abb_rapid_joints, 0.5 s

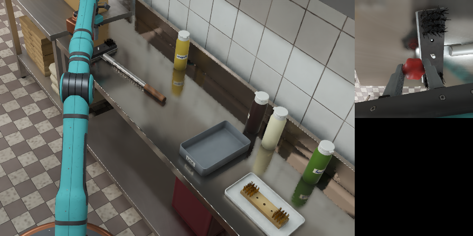R joints -72 45 39 0 96 -139, 370 947 79, 0 0 -100, 51 -86 0, 37. Camera 38 -733 1210, 32 64 -70, 93 -36 10
MoveAbsJ [-72.0,44.9,39.4,-0.1,95.6,-138.8], vmax, fine, tool0;
g_MoveTo 36.6;

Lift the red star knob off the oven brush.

MoveAbsJ [-73.5,48.9,37.7,-0.1,93.0,-122.2], vmax, fine, tool0;
g_MoveTo 26.5;
